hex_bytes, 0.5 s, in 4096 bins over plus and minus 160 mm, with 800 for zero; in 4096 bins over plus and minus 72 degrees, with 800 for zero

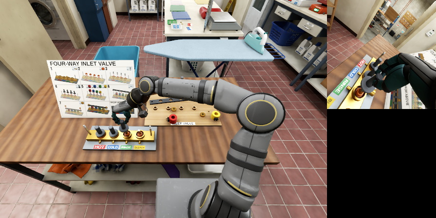R -172 475 339, -12 99 -11, -99 -12 7, 11, tips 12 27 104, 20 51 105, 5 51 105. Base. Camera 1480, 0 76 65, 100 0 0

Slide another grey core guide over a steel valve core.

7CD7C29878007EC7FDFFF7FF7DB809800800800800800800800800800
